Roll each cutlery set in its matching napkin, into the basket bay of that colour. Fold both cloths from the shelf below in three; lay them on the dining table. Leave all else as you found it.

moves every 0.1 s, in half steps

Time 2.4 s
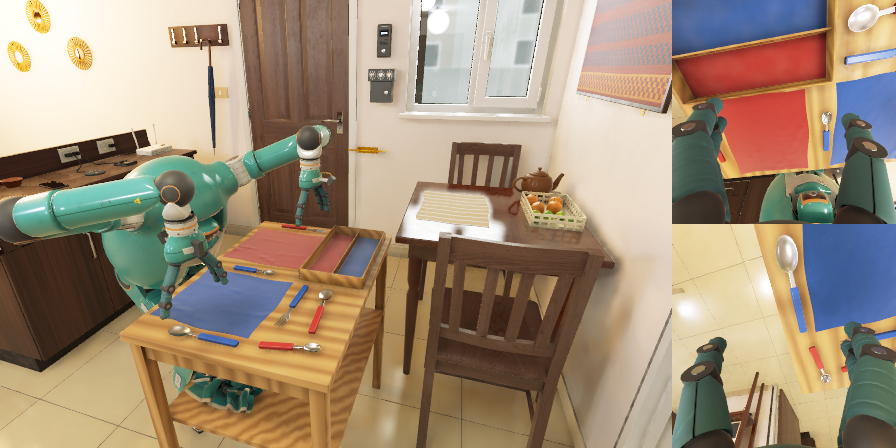C523 R423606417501600500549500587126t500425646i512574647m488574647e349561412 L480602518499600501451500413126t500575645i512426647m488426647e480556591

hold
B499497504
B495491514
B491483527
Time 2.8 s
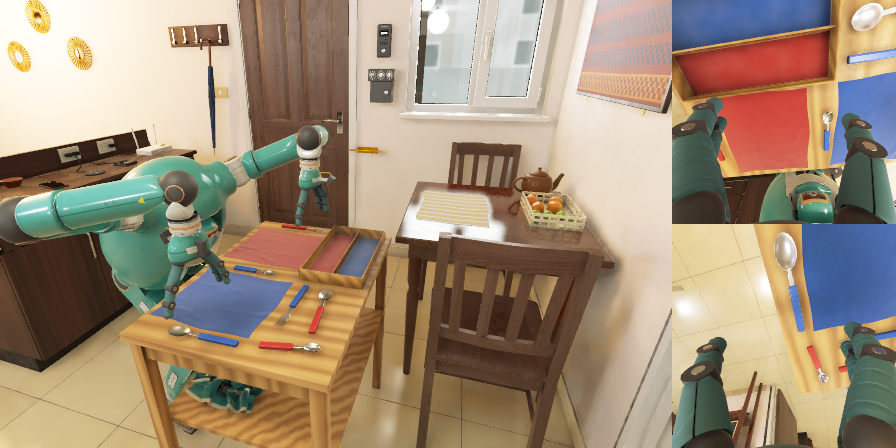C523 R425606418500600500546500589126t500425646i512574647m488574647e350561411 L479603520499600501454500411126t500575645i512426647m488426647e478556593

B488476538
B486471544
B486471545
B487474541
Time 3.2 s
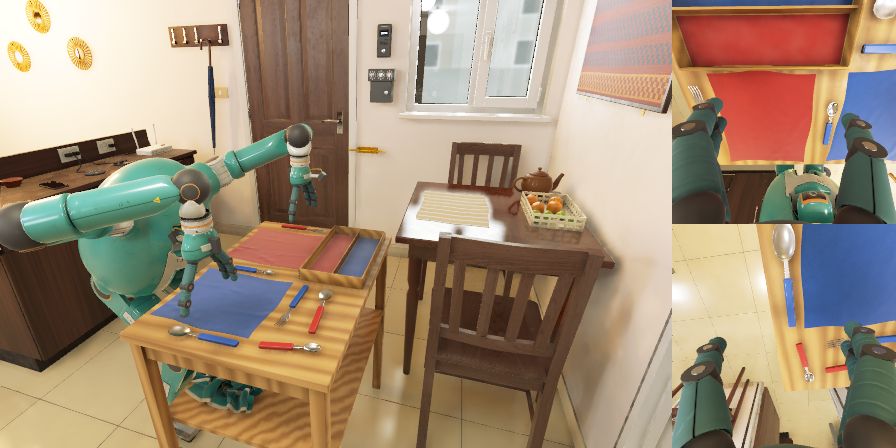C523 R430606420501600500534500594126t500425646i512574647m488574647e357561404 L470602529499600500466500406126t500575645i512426647m488426647e461556601

B490480531
B494488518
hold
hold
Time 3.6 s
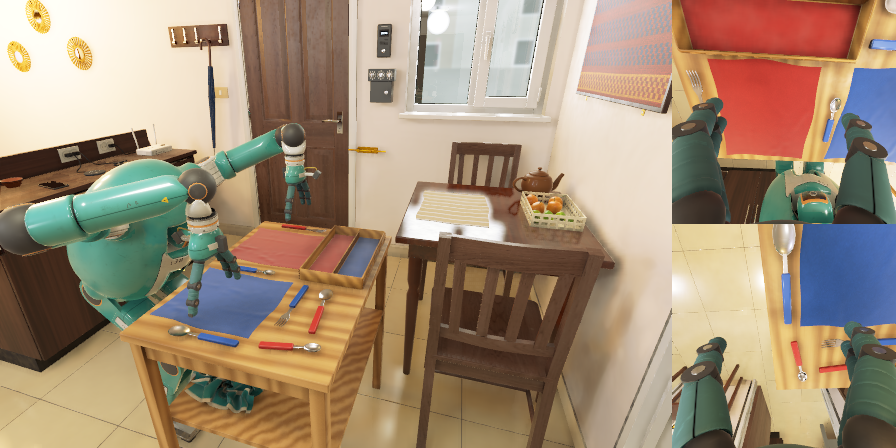C523 R432606421501600500530500595126t500425646i512574647m488574647e361561401 L467602531499600500470500404126t500575645i512426647m488426647e452556603

hold
hold
hold
hold
hold
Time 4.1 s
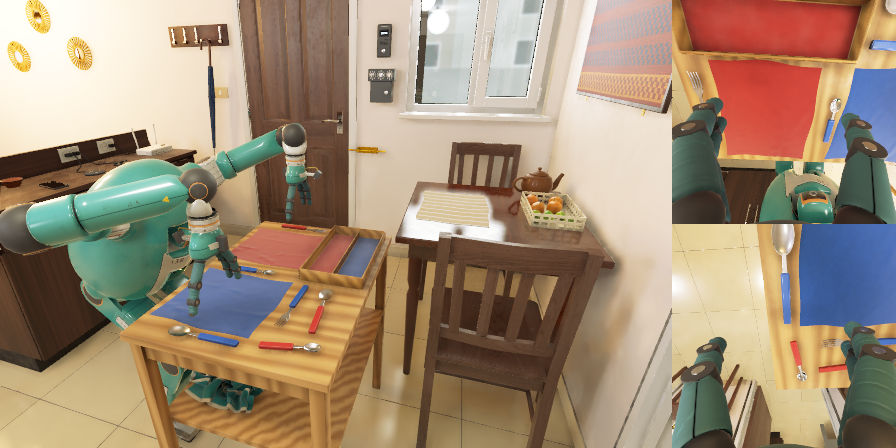C523 R433606421501600500530500595126t500425646i512574647m488574647e361561401 L468602531499600500470500405126t500575645i512426647m488426647e453556603

R500502500t500506500i500494500m500494500 L500502504t500493500i500507500m500507500
R498504500t500512500i500488500m500488500 L499504510t500488500i500512500m500512500
R496506502i500489500m500489500 L497508518t500488500i500512500m500512500
R496510502t500510499i500490499m500490499 L496512526t500490500i500511500m500511500
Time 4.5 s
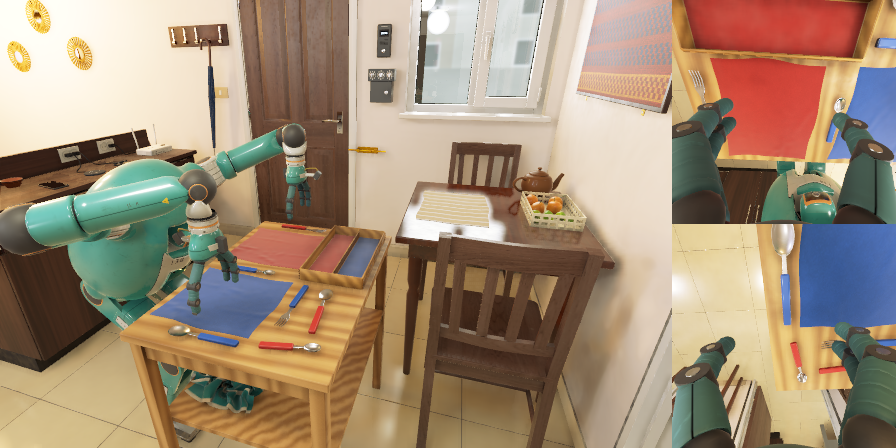C523 R432607422501600500530500595109t500436646i512562647m488562647e361562401 L467604534499600500470500405108t500563646i512438647m488438647e453557606

R494514502t500507500i500489500m500489500 L497516534t500493500i500511500m500511500
R494514502t500506500i500489500m500489500 L497518538t500495500i500511500m500511500
R494514502t500505500i500488500m500488500 L497518540t500495500i500511500m500511500
R494514502t500506500i500489500m500489500 L497518540t500494500i500511500m500511500
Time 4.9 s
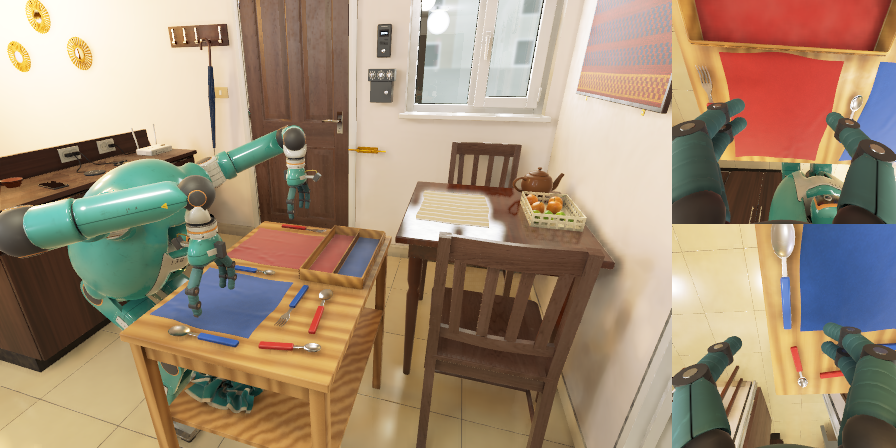C523 R431611422501600500530500595088t500444646i512549647m488549647e360562400 L466608543499600500470500404089t500556646i512451647m488451647e451559614

R494514502t500507500i500489500m500489500 L495516539t500493500i500511500m500511500
R494514502t500508500i500488500m500488500 L495518539t500492500i500511500m500511500
R492516503t500509500i500488500m500488500 L497518540t500491500i500512500m500512500
R492516503t500509500i500488500m500488500 L497518540t500491500i500512500m500512500
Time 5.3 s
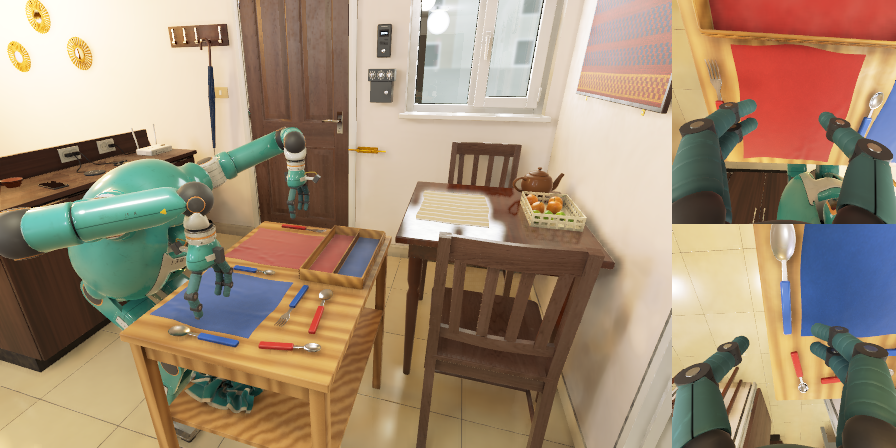C523 R429614422501600500530500595066t500453646i512536647m488536647e358563400 L465611552500600500470500405066t500547646i512464647m488464647e448561623

R494514502t500509500i500495500m500495500 L495518539t500491500i500505500m500505500
R494514502t500509500i500495500m500495500 L495518539t500491500i500505500m500505500
R494514502t500511500 L497518540t500489500
R494514502t500502499i500497499m500497499 L497518540t500498499i500503499m500503499
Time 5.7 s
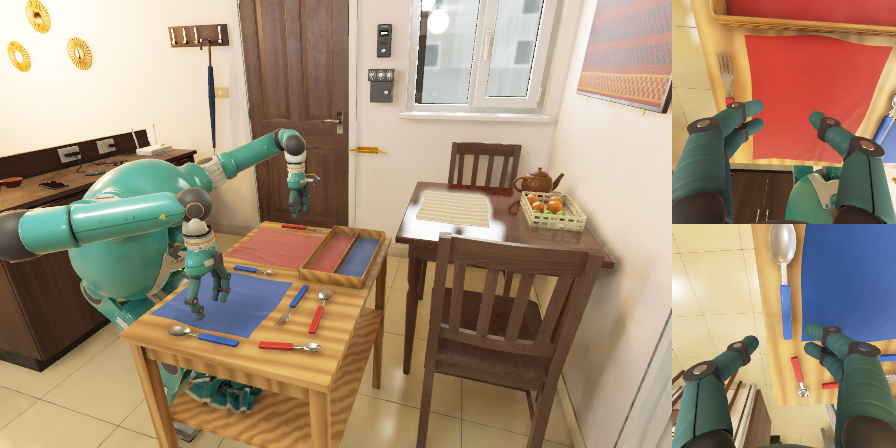C523 R428617423501600500530500595049t500464646i512530647m488530647e357564399 L464615561499600500470500405049t500536646i512470647m488470647e444563631

R494514502t500511498i500489498m500489498 L495518541t500489498i500511498m500511498
R494514502t500505500i500499500m500499500 L495518541500502500500t500497500i500501500m500501500e473500536
R492516503t500510498i500494499m500494499 L497516538t500489498i500507499m500507499
R492516503t500501501i500504501m500504501 L497516538t500499501i500496501m500496501
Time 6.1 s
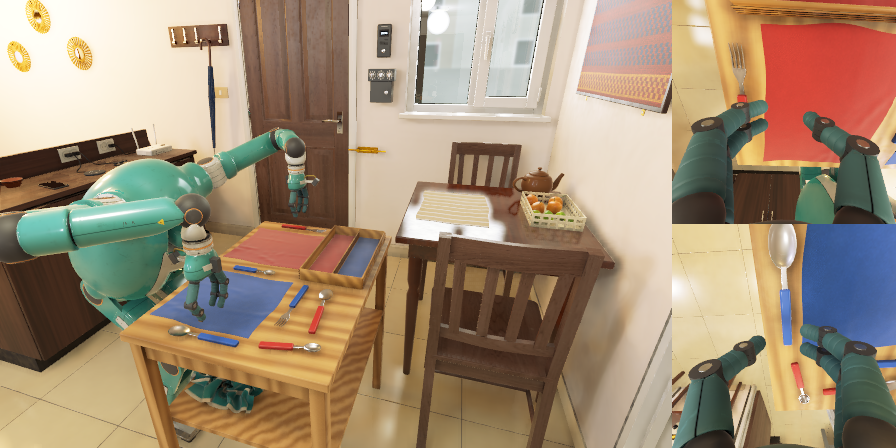C523 R427620424501600500530500595038t500471645i512525646m488525646e356565399 L463619568500600500469500405039t500530645i512474646m488474646e438564638

R494514502 L497520540
R494514504 L495518539
R492516503500502502500 L495518539t500501500
R494514502 L497518540500500498500
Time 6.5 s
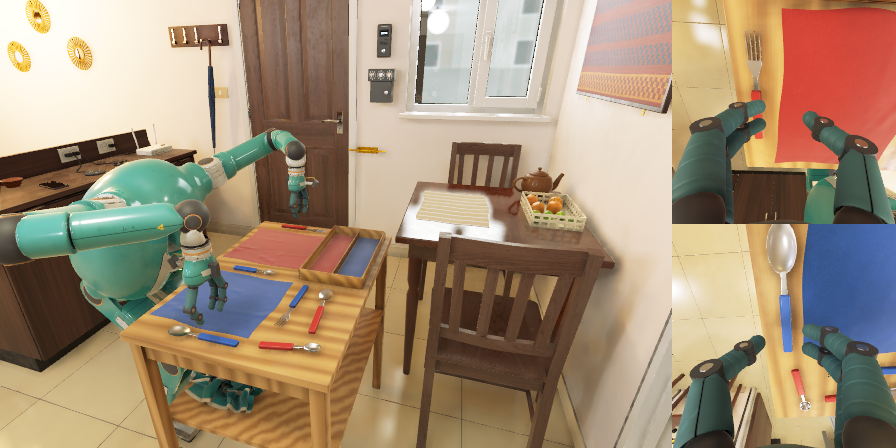C523 R425624424500600500531500595041t500470646i512528647m488528647e355565399 L462623578500600500469500405041t500530646i512472647m488472647e432565645

R494514502i500501500m500501500 L497518540
R494514502 L495516539
R494514502 L495516535
R494512502 L498514528
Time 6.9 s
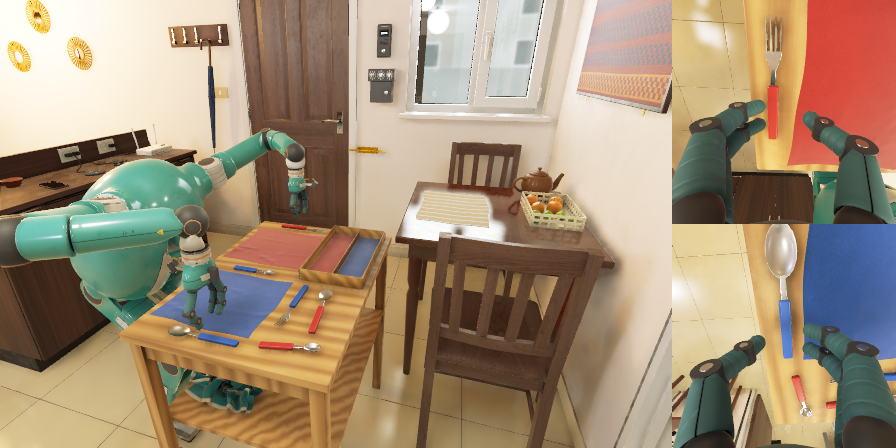C523 R424627425500600500531500595041t500470646i512529647m488529647e354566398 L461627586500600500469500405041t500530645i512472647m488472647e425566651

R496508500 L500510520
R498504500 L499506514
hold
hold
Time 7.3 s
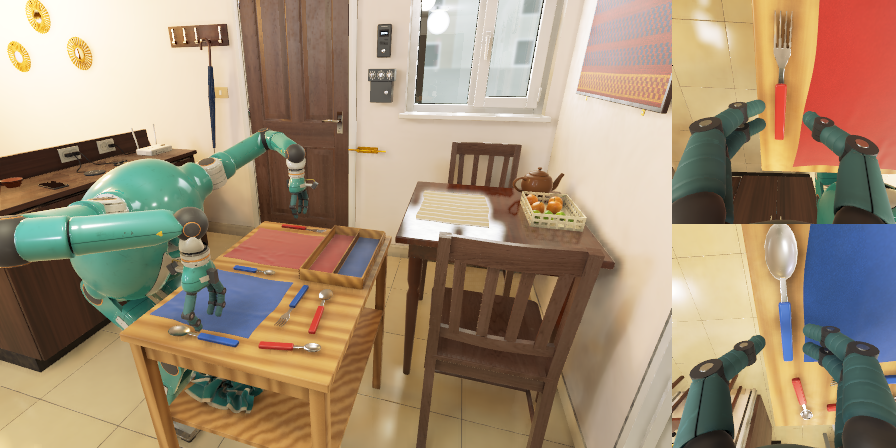C523 R423628425500600500531500595041t500470646i512529647m488529647e353566398 L461628589500600500469500405041t500530645i512472647m488472647e422566653

hold
R500504500t500503499i500498499m500498499 L500504500t500498499i500502499m500502499
R500510500t500512497i500491498m500491498 L500510502t500489497i500509498m500509498
R500520502t500503499i500498499m500498499 L500518502t500497499i500503499m500503499
R500528502t500512497i500491498m500491498 L500526502t500489497i500509498m500509498
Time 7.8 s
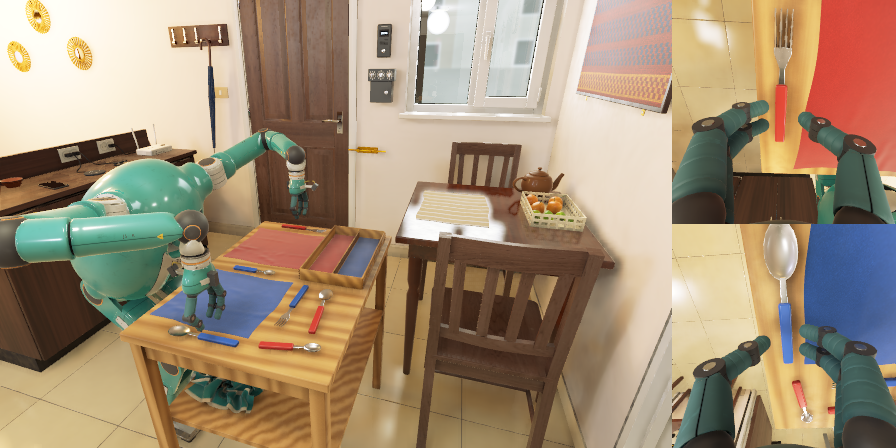C523 R423630425500600500531500595029t500477644i512524645m488524645e354567398 L461630589500600500469500405030t500523644i512477646m488477646e422567653

R500534504t500497501i500501501m500501501 L500534504t500503502i500498501m500498501
R498536504t500504500i500497500m500497500 L500536506t500495500i500504500m500504500
R498534502t500494502i500503502m500503502 L500534506t500505502i500497501m500497501
R498530502i500502501m500502501 L500528504i500498501m500498501
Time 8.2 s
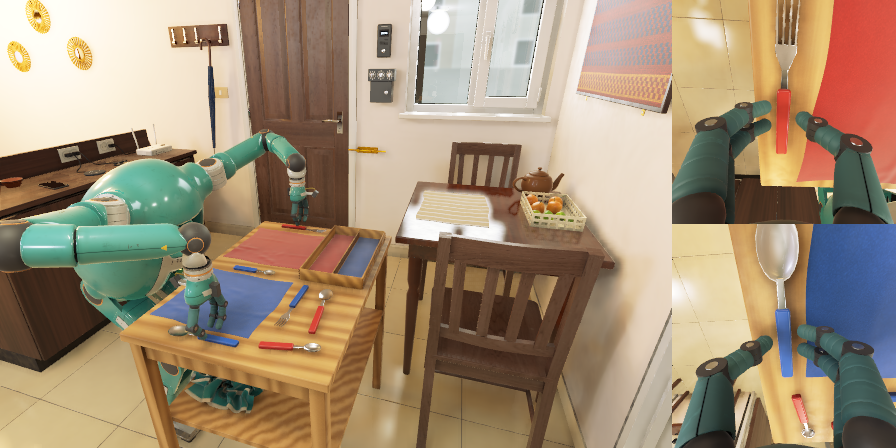C523 R423638426500600500531500595026t500479644i512522646m488522646e355569398 L461638590500600500469500405026t500521644i512479646m488479646e423568653

R500522502 L500520502
R500514500 L500512500
L500506500500500502500
hold
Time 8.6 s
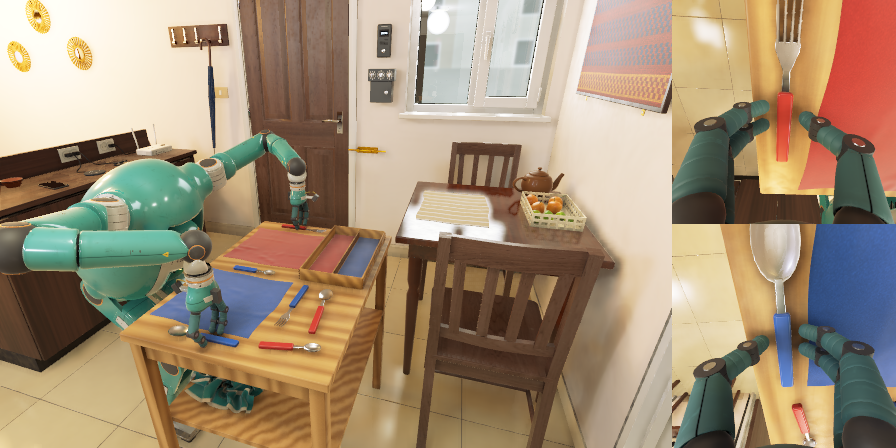C523 R423641426500600500531500595032t500475645i512524647m488524647e355569398 L461641591500600500469500405032t500525645i512476647m488476647e423568653

hold
hold
R500500502 L500500500
R500502502 L500502500
R500502500
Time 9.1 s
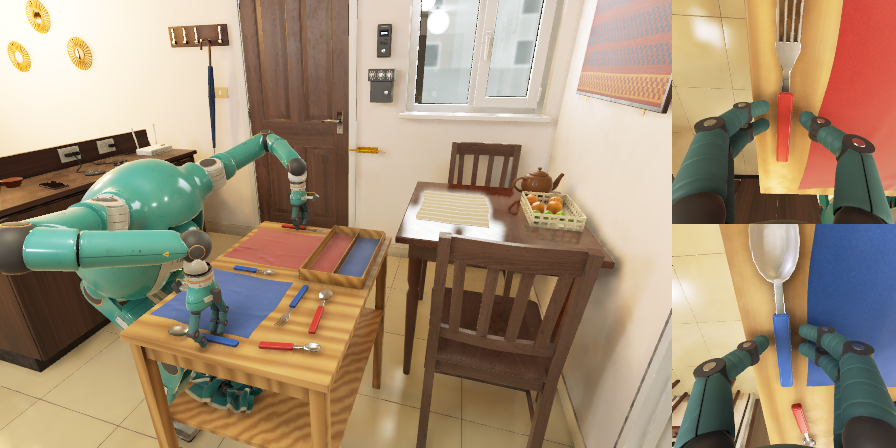C523 R423641426500600500531500595032t500475645i512524647m488524646e355569398 L461641591499600500469500405033t500525645i512476647m488476647e423568653

L500502500
L500502500
L500502500
R500504500 L500502500
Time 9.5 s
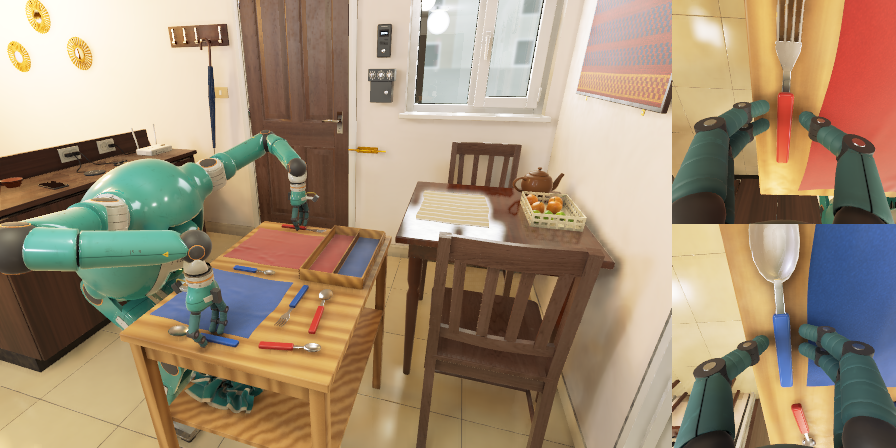C523 R423641426500600500531500595032t500475645i512524647m488524646e355569398 L461642591499600500469500405033t500525645i512476647m488476647e423568653

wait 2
Rt500504500i500496500m500497500 Lt500497500i500504500m500504500
R500504498500498500500m500496500 Lt500496500i500505500m500505500
Rt500505500i500495500 L500502498500500498500i500505500m500505500
R498506498500500500500t500504500i500495500m500496500 Lt500496500i500505500m500505500
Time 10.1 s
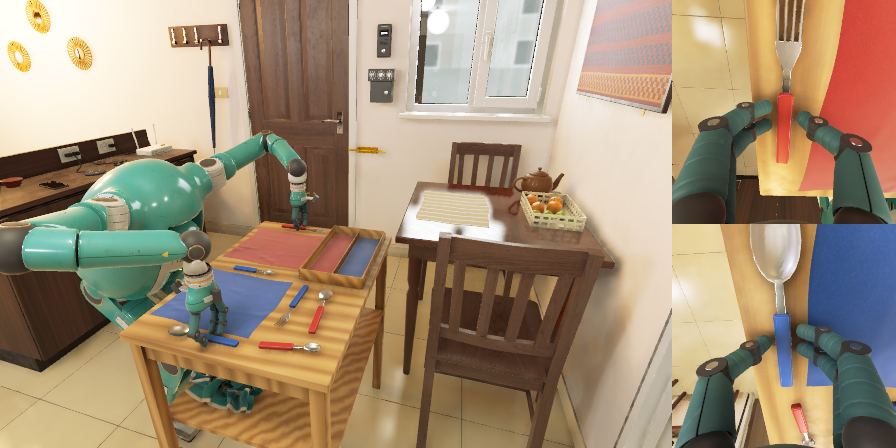C523 R423641426500600500530500595026t500478645i512521646m488521646e355569398 L461642590500600500469500405025t500522645i512480647m488480647e423568653

Rt500504500i500495500m500496500 L500502500t500496500i500505500m500505500
Rt500505500i500495500m500496500 Lt500496500i500505500m500505500
Ri500495500m500496500 Lt500496501i500505500m500505500
Rt500505500i500495500m500496500 Lt500496501i500505500m500505500
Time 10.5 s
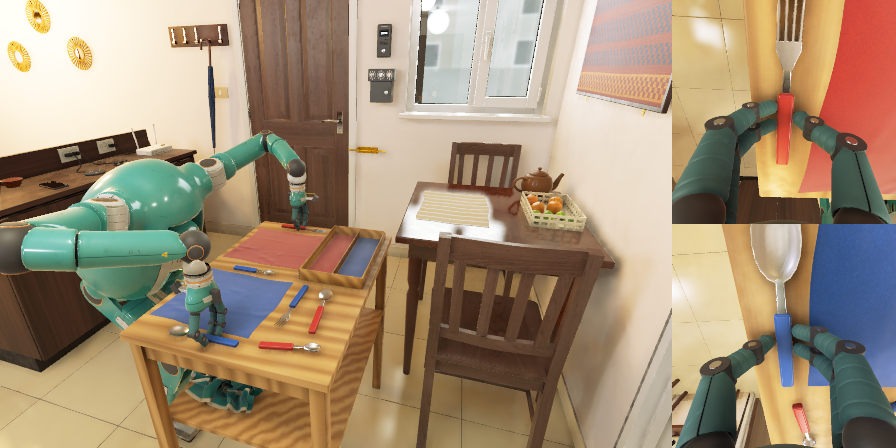C523 R423641426500600500530500595019t500481645i512516646m488517646e355569398 L461642590500600500469500405017t500518645i512485647m488485647e423568653

R500506502t500505500i500495500m500496500 Lt500499500i500501500m500501500
Rt500505500i500495500m500496500 Lt500494497i500505498m500505498
Rt500501500i500501500m500495500 Lt500488494i500509496m500509496
Rt500507497i500496498m500497498 Lt500484492i500513494m500513494
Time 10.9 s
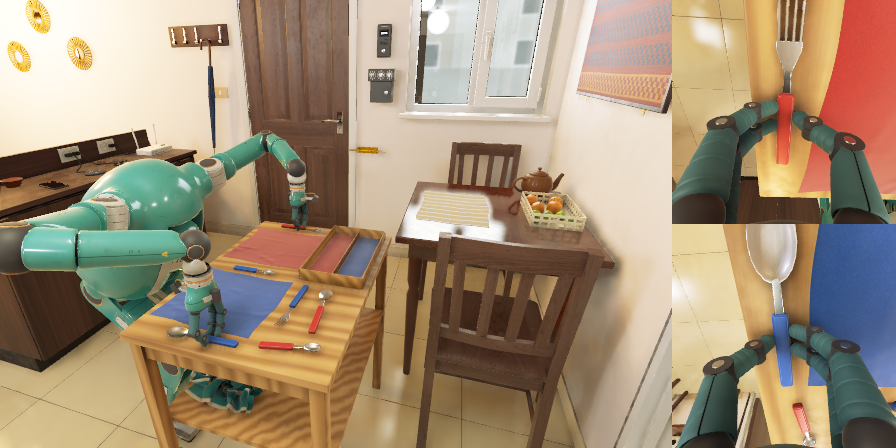C523 R423641426500600499530500595015t500481646i512513647m488514647e355569398 L461642591500600500469500405014t500517645i512486647m488486647e423568653

Rt500513495i500492497m500493497 Li500512495m500512495
Rt500518492i500487495m500490495 Lt500485494i500513495m500513495
Rm500489496
hold
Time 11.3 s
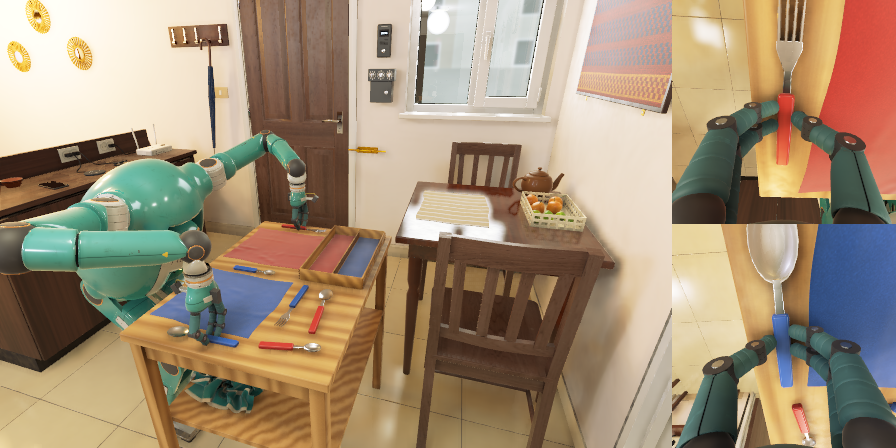C523 R423641426500600500530500595013t500483645i512513646m488514646e355569398 L461642591500600500469500405013t500516645i512487646m488487646e423568653

R500504500
R500496502t500515494 L500490498
R500482504 L500478496498500500500
R503462512502496500500 L499460488498498500500
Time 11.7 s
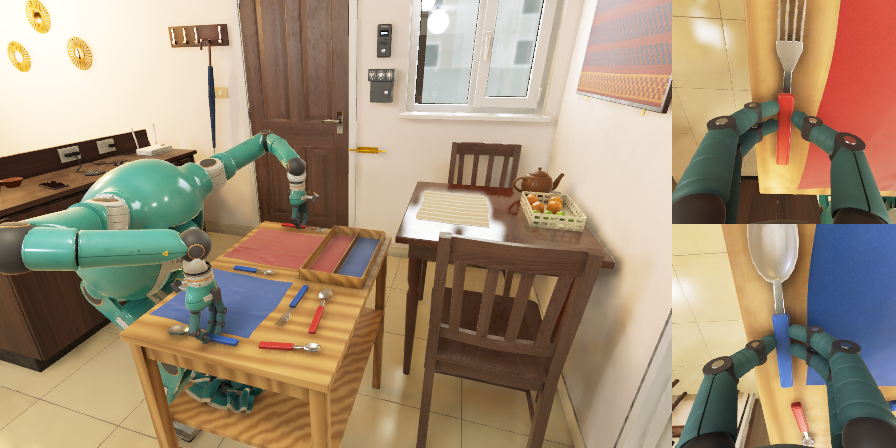C523 R423640426500600500530500595013t500483645i512513646m488514646e355569398 L461640590500600500469500405013t500517645i512487646m488487646e423568653

R504452522502490500500 L496450478500492500500
R504460530500480500500 L497458468500480500500
R505474534500472500500 L497472460500470500500
R507486534500468502500 L499482458500468502500
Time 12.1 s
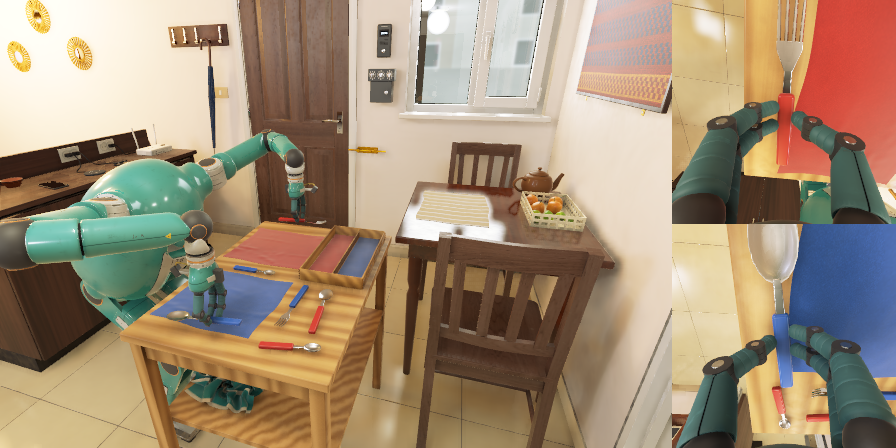C523 R424631432500600501517499599013t500483645i512513646m488514646e357568398 L461631583501600499483500401013t500517645i512487646m488487646e427567650

R505492532500466502500 L499490460500468502500
R505494534500466500500 L499494460500466500500
R505494534500468500500 L497494460500466500500
R505498532500468500500 L497498462500466500500
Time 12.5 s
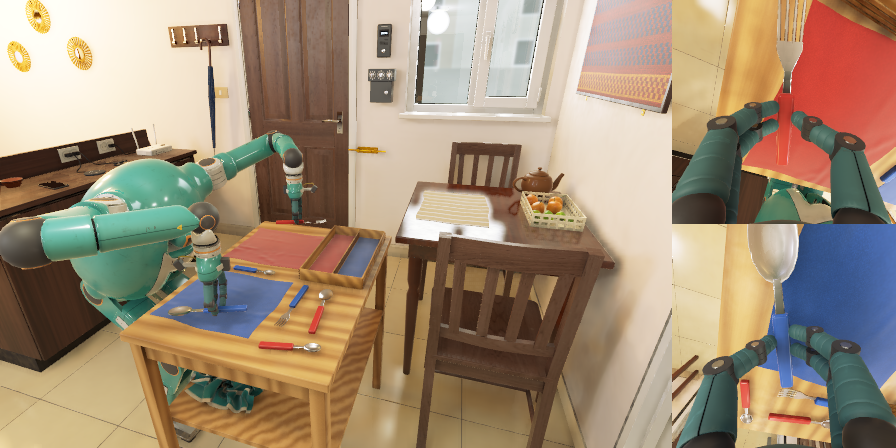C523 R425630440499600500491500600013t500483645i512513646m488514646e362568399 L460629574500600500508500400013t500517645i512487646m488487646e434568644

R505500532502466500500 L497500464498466500500
R505500532502466500500e519494507 L497500466498466500500e522494474
R502500530500468500500 L497500466500466500500
R502502530500468500500 L499502468500468500500
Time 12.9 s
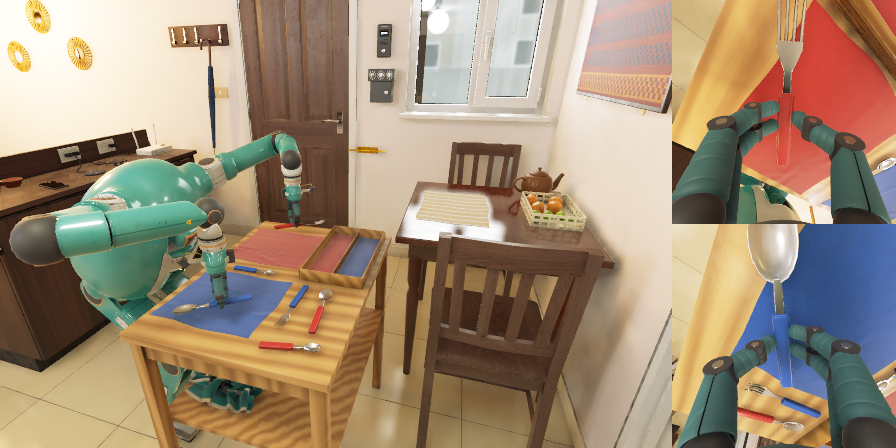C523 R426630447499600500466499594013t500483645i512513646m488514646e367567401 L460629566500600500534500406013t500517645i512487646m488487646e439567639

R502504530500466500500 L499504468500468500500
R502502530500466500500 L499502468500466500500
R502502528502468500500 L498502470500466500500
R504504528502468500500 L498504470498466500500
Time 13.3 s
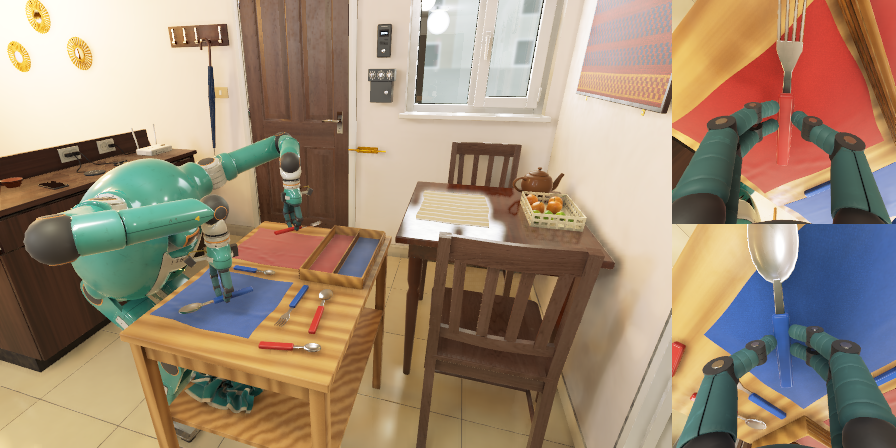C523 R426630453499600500443499582013t500483645i512513646m488514646e371568402 L459630559500600500557500418013t500517645i512487646m488487646e444568633

R504504530500466500500 L498506470498466500500
R502506530500466500500 L498506470500468500500
R502506530500468500500e523498510 L497506468500468500500
R504506530500468500500e525496512 L495508466500466500500e516496471
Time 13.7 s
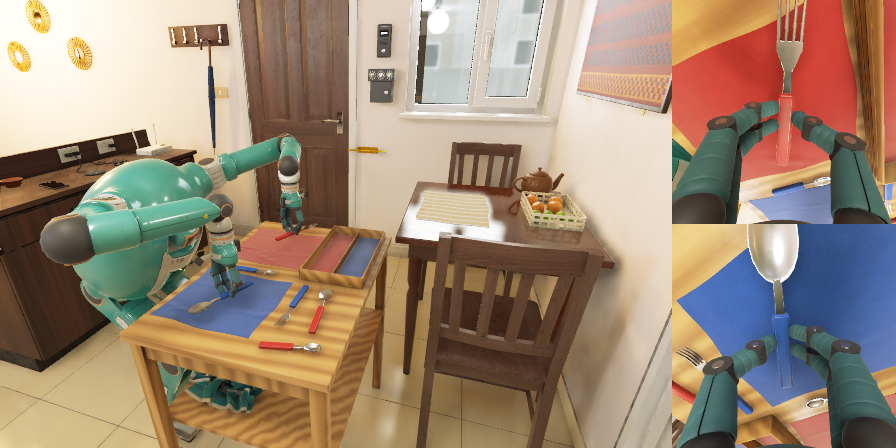C523 R427632460499600500424499565013t500483645i512513646m488514646e377568404 L459631553500600500576500435013t500517645i512487646m488487646e448568627

R505506532500466500500 L495510464500466500500e516492469
R505510532502466498500 L495510462500466500500
R505514532502468500500 L495514460500468500500
R506524530500472500500 L493524462498472500500
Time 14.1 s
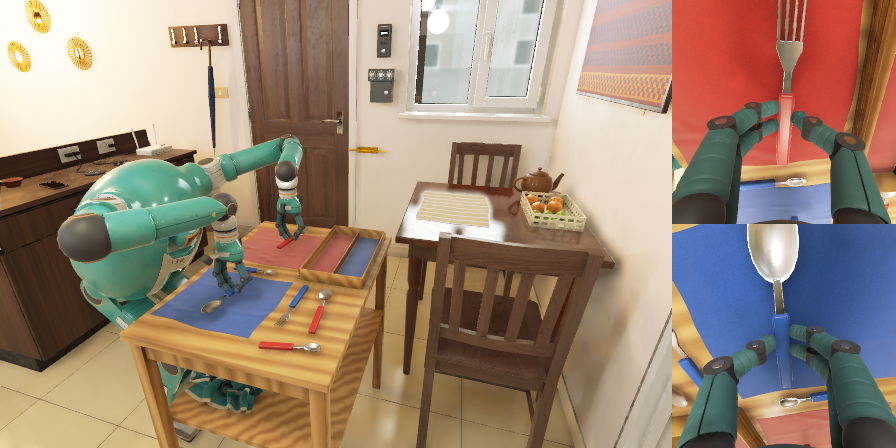C523 R428634467499600500410499543013t500483645i512513646m488514646e383569407 L458634544500600500590500456013t500517645i512487646m488487646e452568618

R508532525500476500500 L493536466498476500500
R504532520500484500500 L496532476500484500500
R503524510500492500500 L497522486500492500500
R500512504 L498512494
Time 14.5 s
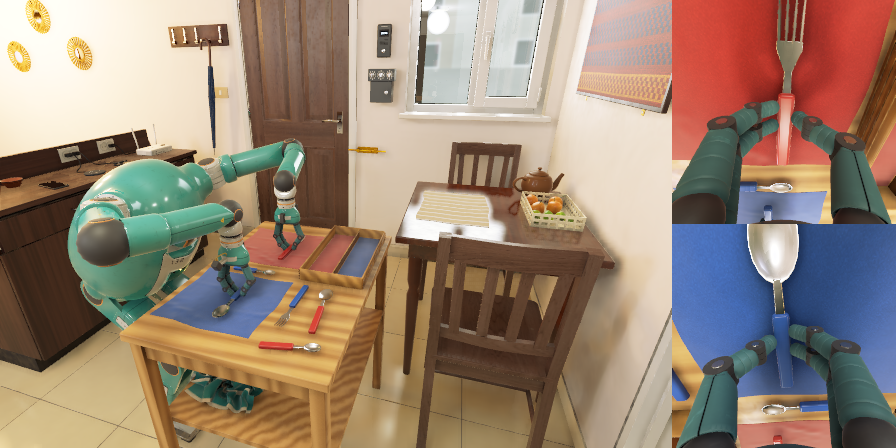C523 R429640471499600500405499531013t500483645i512513646m488514646e388572409 L457640539500600500595500468013t500517645i512487646m488487646e455571613

hold
L500500500500500500500
hold
Rt500511496i500490496m500491496 Lt500488496i500509497m500509497
Rt500504499i500497499m500497499 Lt500496499i500503499m500503499
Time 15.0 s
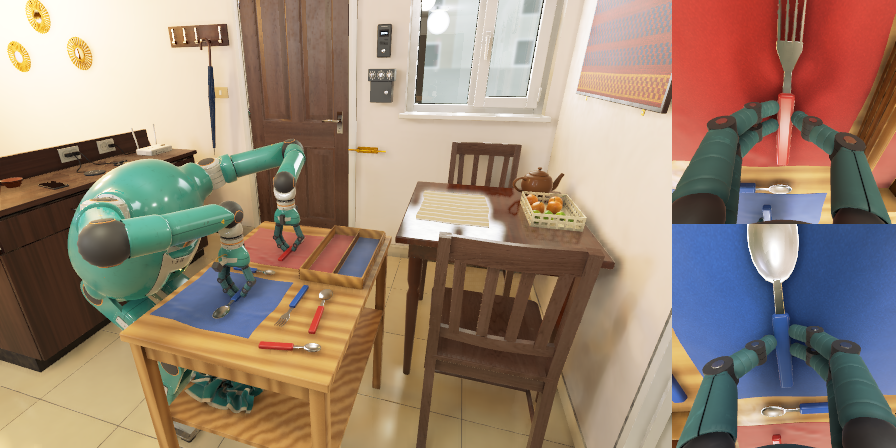C523 R429641471499600500405499531013t500483645i512513646m488514646e388573409 L457641538500600500595500469013t500517645i512487647m488487647e455571613

R500502500500498498500t500499500i500501500m500501500 Lt500501500i500499500m500499500
Rt500498500i500502500m500502500 L500502500500498500500t500502500i500498500m500498500
Rt500497500i500503500m500504500 Lt500503500i500497500m500497500
R500500498t500496500i500504500m500504500 L500502500t500504500i500496500m500496500
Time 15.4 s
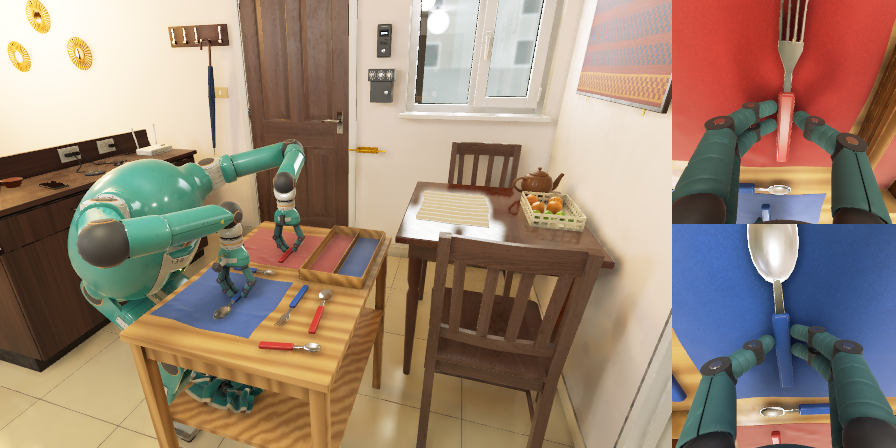C523 R429641471500600500405500530019t500480645i512516647m488516646e388573409 L457641538500600500595500470019t500520645i512484647m488484647e455571612

Rt500494500i500508500m500507500 L500502500t500506500i500492500m500492500
R500502500t500496500 Lt500504500
hold
hold
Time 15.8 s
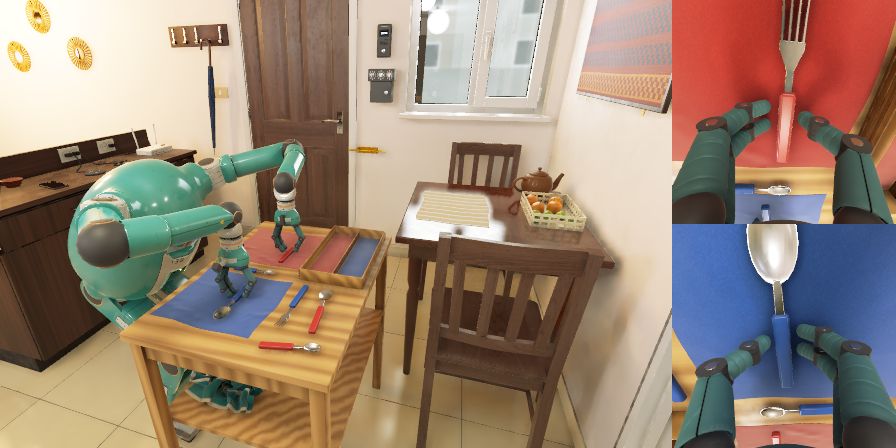C523 R429641471500600500405500530029t500477645i512522647m488523646e388573409 L457641538500600500595500470031t500524645i512477647m488477647e455572612

R500500500m500501500
Rt500498500i500501500 L500498500
R500496500 L500490500
R500492500 L500478500500500502500
R500484500 L496464496502504502500
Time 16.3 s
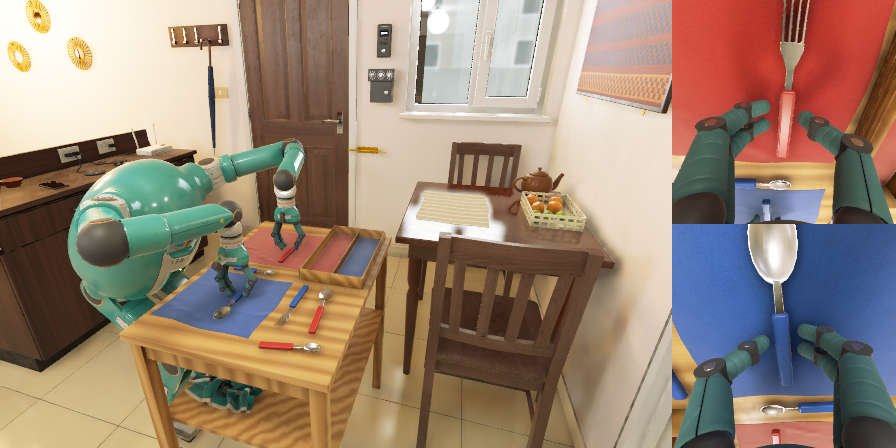C523 R429640471500600500405500530031t500475645i512523647m488523646e388573409 L457638538499600500595501469031t500524645i512477647m488477647e455571613

R502476500 L491454491502510500500
R504470498t500501500 L485460483500520500500
R508470497 L478476478500530500500
R518476497 L478488476500534500500
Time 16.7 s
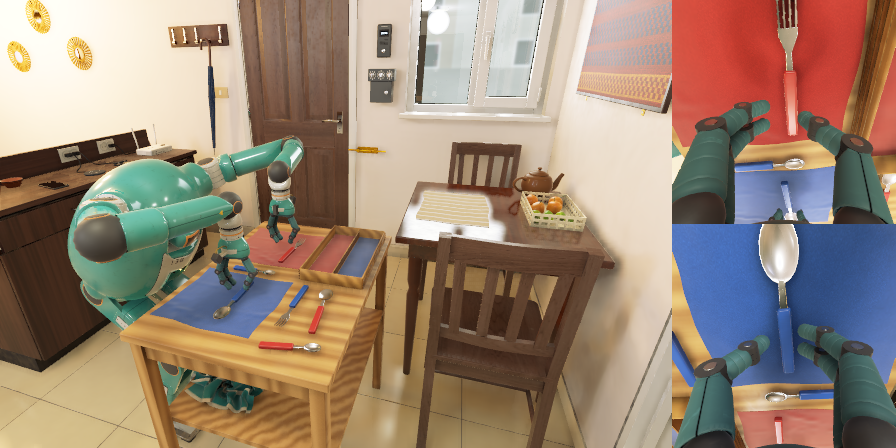C523 R430634471500600500405500530030t500475645i512523647m488523646e387570409 L453631534500600501588500453031t500524645i512477647m488477647e455568609

R528482494e506490506 L478492478500532500500
R532486494e509490507 L478494478500532500500
R532488494 L478494478500534500500
R532492494 L478496478500534500500
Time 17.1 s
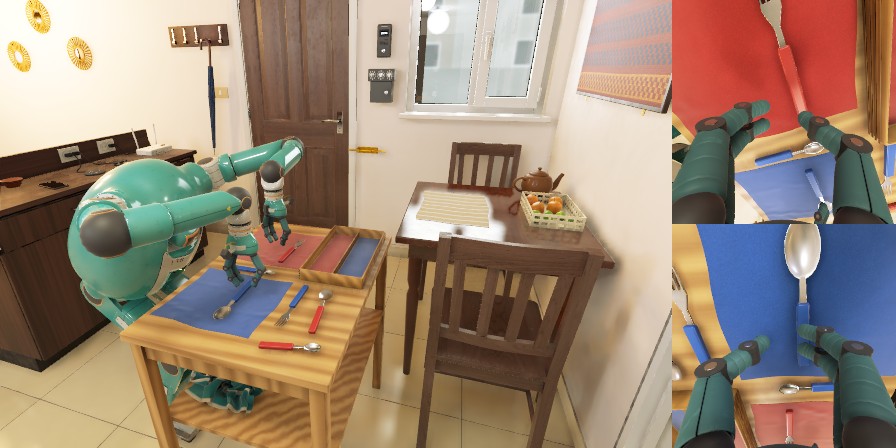C523 R437630469500600500405500530030t500476645i512523647m488523646e389569411 L448629529500600501573500432031t500524645i512477647m488477647e456567604

R534492493 L478498478500532500500e504496474
R534494493 L478500478500532500500e502492472
R534496493 L478500478500534500500
R533498491 L480500479500532500500
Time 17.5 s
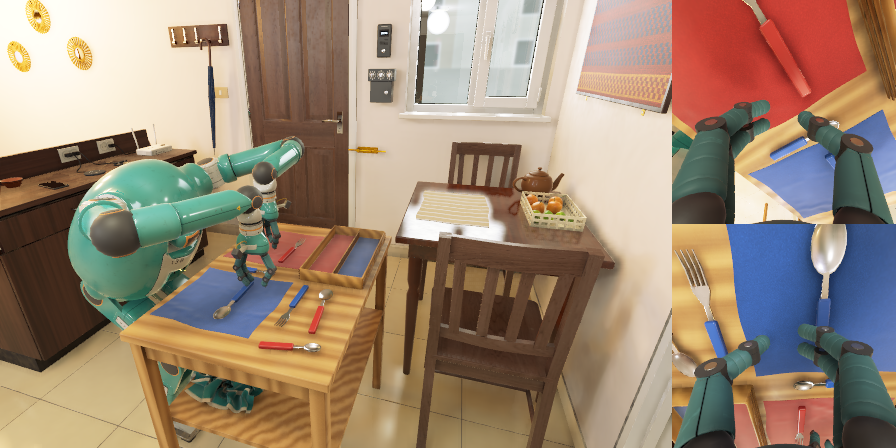C523 R445629468500600500405500530030t500476645i512523647m488523646e392569413 L443629524500600501554500416031t500524645i512477647m488477647e457566598

R536498493 L480498477500532500500
R536500493 L480500477500532500500
R534500493e515498513 L480502477500532500500
R534502493e515498513 L480502477500534500500
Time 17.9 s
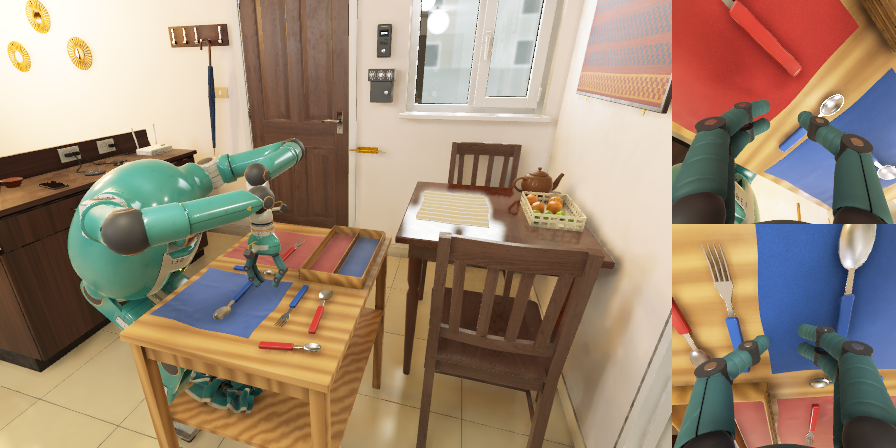C523 R452629466500600500405500530030t500476645i512523647m488523646e396570416 L439629519500600501531501405031t500524645i512477647m488477647e458567592

R534502493500500498500e515500513 L480502477500534500500
R534504493 L480504477500532500500
R536504493 L482504477500532500500
R534506493 L482504479500532500500
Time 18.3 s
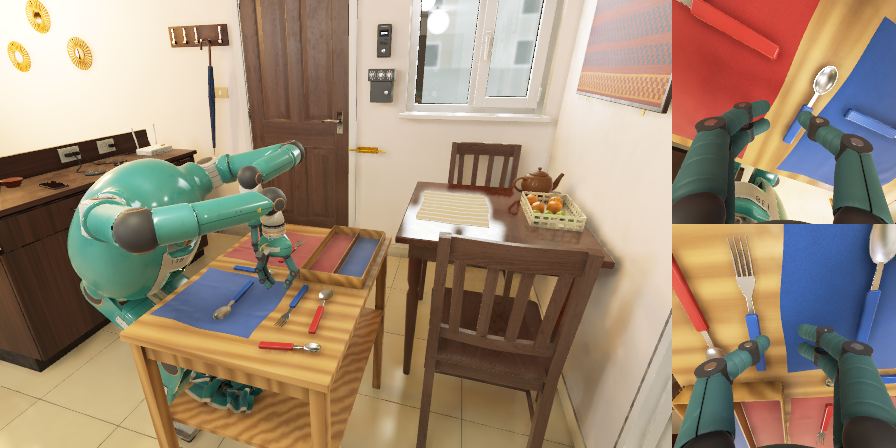C523 R460630465500600500405500530030t500476645i512523647m488523646e400571419 L435630514501600501506501400031t500524645i512477647m488477647e458568585

R534506493 L480506479500532500500
R534508495 L480508479500534500500
R532508495 L482508479500532500500
R530508496 L484508481500528500500
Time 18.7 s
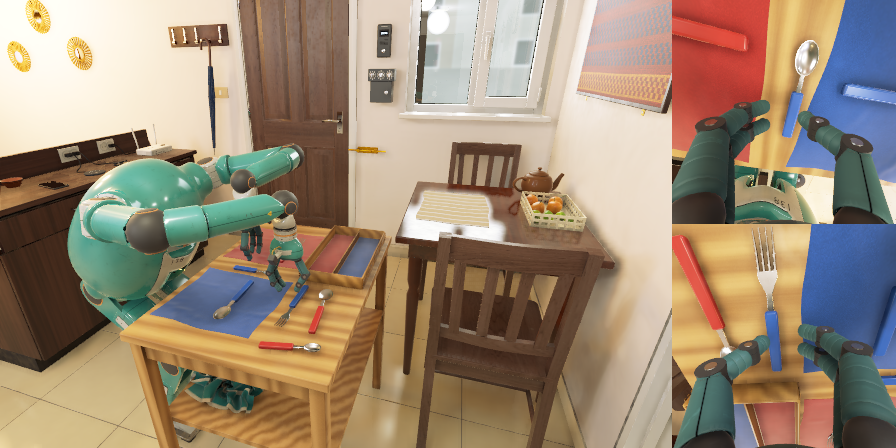C523 R467632464500600500405500530030t500476645i512523647m488523646e404573423 L431632510501600501482501402031t500524645i512477647m488477647e458570579

R526508496 L487508483500526500500
R518506497 L491506489500518500500
R510504497 L495504492500510500500
R504502500
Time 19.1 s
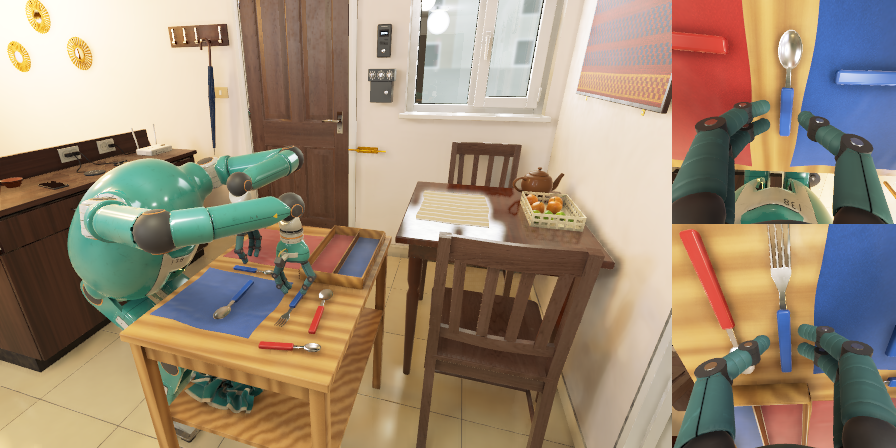C523 R471633463500600500405500530030t500476645i512523647m488523646e406574425 L429633507501600501470501405031t500524645i512477647m488477647e458571576

hold
hold
R500502500 L500504500
R500506500 L500508500
R500514502 L500514500
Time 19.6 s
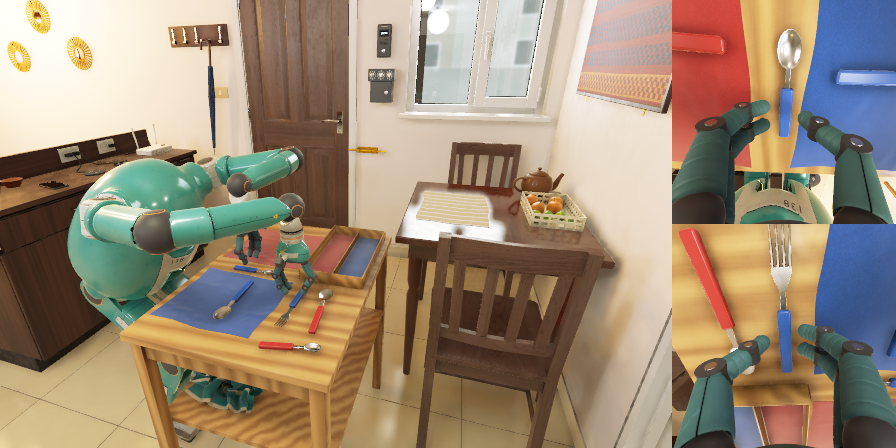C523 R471633463500600500405500530030t500476645i512523647m488523646e406574425 L429634507501600501470501405031t500524645i512477647m488477647e458572575

R500518502 L500518500
R500522502 L500524500498502502500
R500524502 L500526500
R500524504e500506500 L502524500
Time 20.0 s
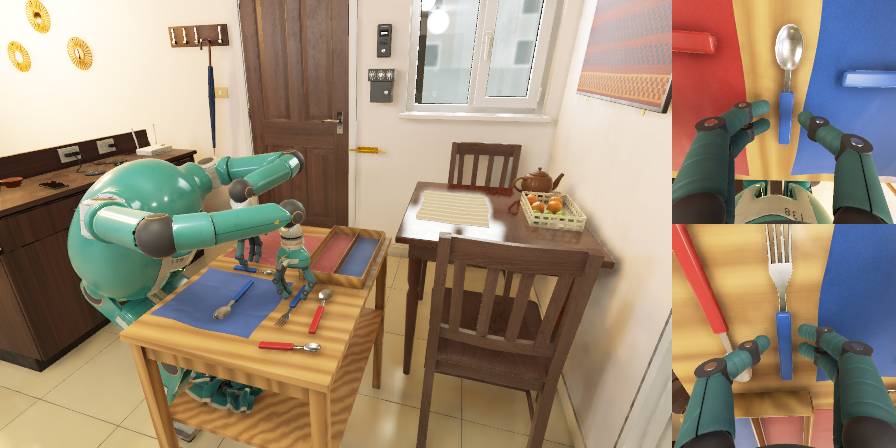C523 R471638464500600500405500530030t500476645i512523647m488523646e406577425 L429639507500600500469500405031t500524645i512477647m488477647e459575576

R500520502e502502502 L500522498
R500514502 L500516498
R502508502 L500510500
R502506500
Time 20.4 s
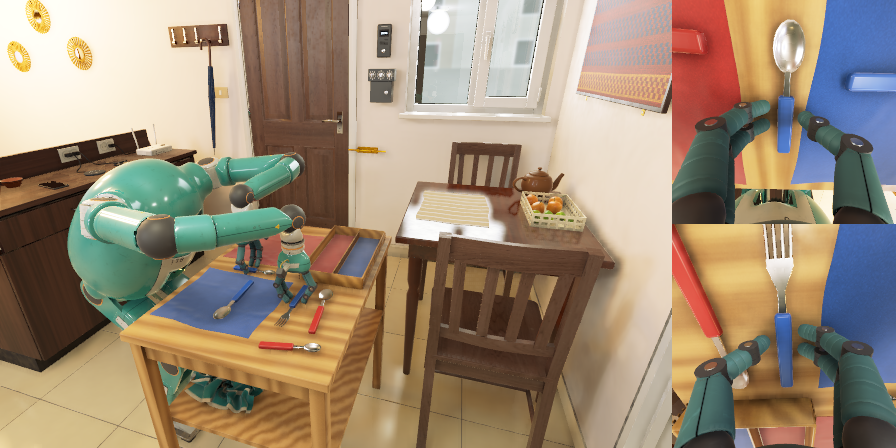C523 R471641464500600500405500530030t500476645i512523646m488523646e407577425 L429642507500600500469500405031t500524645i512477647m488477647e459577575

R500506500m500501500
hold
Rt500499501
Rt500503501i500497501m500497501 Lt500496500i500505500m500505500
Rt500504500i500496500m500496500 Lt500495500
R500506500t500505500i500495500 Lt500495500i500505500m500505500
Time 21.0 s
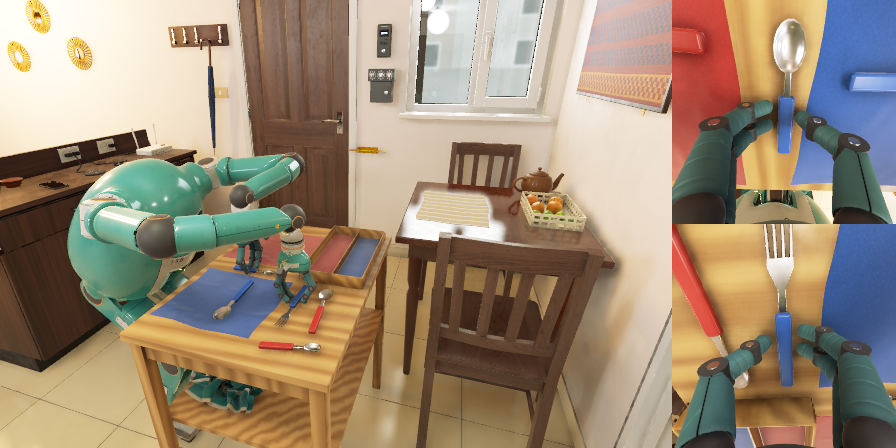C523 R471641464501600500405501530026t500478646i512522647m488521647e407577425 L429642507500600500469500405023t500521645i512480647m488480647e459577575

Rt500506500i500494500m500495500 Lt500495500i500506500m500506500
Rm500495500 Lt500495500i500505500m500506500
Rt500505500i500495500 Lt500495500i500506500m500506500
Rt500506500i500495500m500495500 Lt500499500i500506500m500506500
